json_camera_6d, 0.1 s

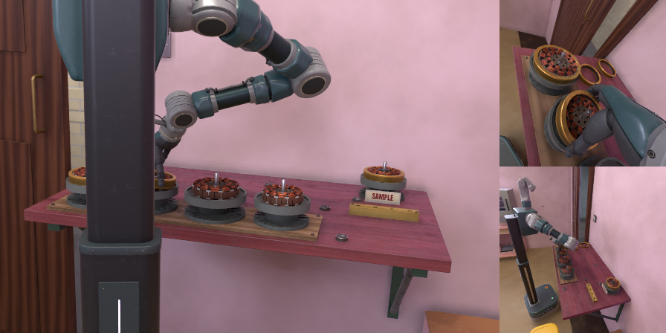R -256 28 1438, -12 97 20, -51 -23 83, 96, tips 15 -12 123, 21 117 117, 3 118 118, -13 114 117, -28 109 99. Base. Camera 478, 4 -97 -24
{"arm": {"position": [-0.256, 0.028, 1.438], "rotation": [-0.851, 0.005, -0.525, -0.512, -0.233, 0.827], "gripper": 0.096, "thumb": [0.015, -0.012, 0.123], "index": [0.021, 0.117, 0.117], "middle": [0.003, 0.118, 0.118], "ring": [-0.013, 0.114, 0.117], "little": [-0.028, 0.109, 0.099]}, "base": [0.000, 0.000, 0.000]}

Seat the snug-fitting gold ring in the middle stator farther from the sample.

{"arm": {"position": [-0.257, 0.029, 1.437], "rotation": [-0.857, 0.070, -0.510, -0.512, -0.226, 0.829], "gripper": 0.096, "thumb": [0.015, 0.008, 0.127], "index": [0.020, 0.108, 0.120], "middle": [0.004, 0.111, 0.120], "ring": [-0.012, 0.110, 0.119], "little": [-0.028, 0.111, 0.098]}, "base": [0.000, 0.000, 0.000]}
